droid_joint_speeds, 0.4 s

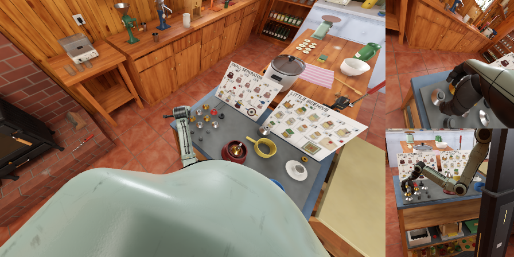R joints -41 12 104 -11 -81 15, 520 359 98, -1 -1 -100, 91 41 -1, 61, tips 19 16 149, 31 96 150, 8 96 149, -13 48 80. Torso joints 697. Base. Camera 90 35 852, 45 26 -85, 50 -87 0

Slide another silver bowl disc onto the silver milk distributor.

[-0.01, -0.02, -0.11, 0.00, 0.14, 0.02, 0.48, 0.000, 0.000, 0.000, 0.000, 0.000, 0.000, 0.000, 0.000, 0.000, 0.000, 0.000, 0.000, 0.000, 0.000, 0.000, 0.000]
